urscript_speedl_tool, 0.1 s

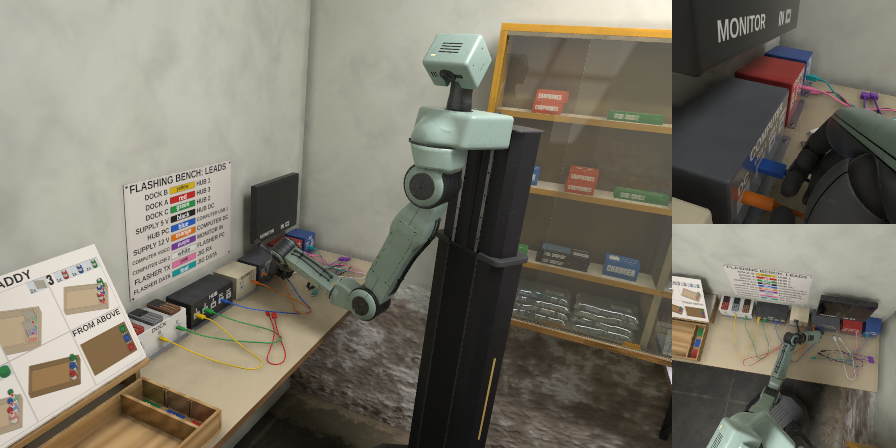R -179 785 1693, -41 87 27, 45 -7 89, 3, tips 22 41 129, 24 72 131, 8 52 90, -13 48 80. Base. Camera 817, 2 31 95, 100 -7 0

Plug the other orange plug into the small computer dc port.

speedl(in_tool([0.013, 0.004, -0.032, 0.00, 0.00, 0.00]), a=5)
rq_move(248)
set_thumb([0.000, 0.000, 0.000])
set_index([-0.001, 0.010, 0.000])
set_middle([0.000, 0.000, 0.000])
set_ring([0.000, 0.000, 0.000])
set_base([0.000, 0.000, 0.00])
